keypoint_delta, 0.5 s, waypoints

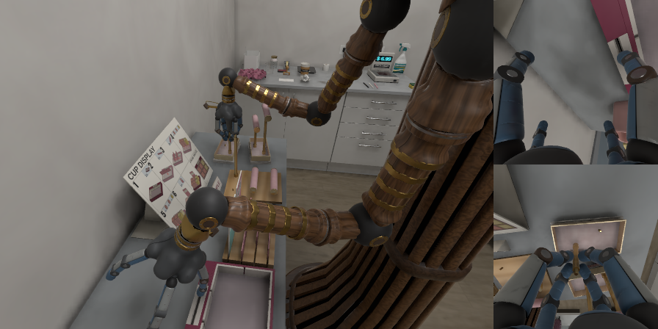R -74 599 1117, 0 100 1, 85 0 52, 19, tips 0 -19 179, 20 0 178, -1 20 178, -18 0 179. L -203 602 361, -47 88 -2, 88 47 10, 195, tips 0 110 179, 110 0 179, 0 -110 179, -110 0 179. Base. Camera 719, 1 56 83, 100 -2 0

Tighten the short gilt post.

R501500501535500475464500522t500499500i500500501m501501501r498500500 L500500500m500500500r500500500 B500500500
